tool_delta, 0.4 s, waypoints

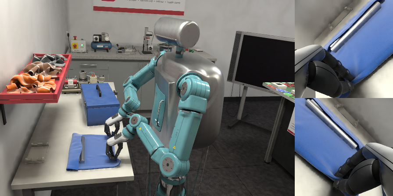R -153 741 1248, -4 100 0, -98 -4 -19, 0, tips 16 36 125, 22 51 126, 4 50 125. L -118 741 1057, -3 100 -1, 98 3 19, 0, tips 15 -37 124, 22 -50 125, 4 -50 125. Base. Camera 768, 2 37 93, 100 -6 0

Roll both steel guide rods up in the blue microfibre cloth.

R502499497500501500500t501511496i498495498m500500499 L502503497t502489496i498505498m501499499 B500500500
